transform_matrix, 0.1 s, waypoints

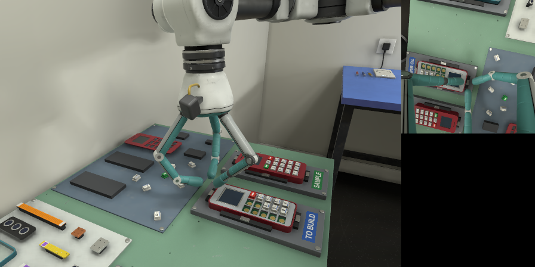R 391 162 821, -10 3 -99, 99 12 -10, 21, tips 0 -17 168, 15 8 168, -15 8 168. Base. Camera 117 402 1105, 70 -57 -43, -63 -78 -1
matrix: -0.120 0.987 -0.105 0.391 0.992 0.123 0.029 0.162 0.041 -0.101 -0.994 0.821; gripper: 0.021; thumb: 0.000 -0.017 0.168; index: 0.015 0.008 0.168; middle: -0.015 0.008 0.168
base: 0.000 0.000 0.000

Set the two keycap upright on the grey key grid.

matrix: 0.061 0.998 -0.032 0.455 0.998 -0.061 0.015 0.207 0.013 -0.033 -0.999 0.814; middle: -0.014 0.009 0.168
base: 0.000 -0.001 0.000
